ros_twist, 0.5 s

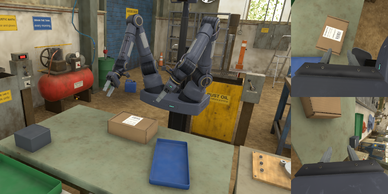R 472 -255 180, 76 10 -64, 64 8 77, 50. L 436 93 217, 18 -53 -83, -95 -33 0, 50. Base. Camera 1407 586 612, -81 -48 -34, -53 85 6

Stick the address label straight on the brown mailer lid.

finished: true
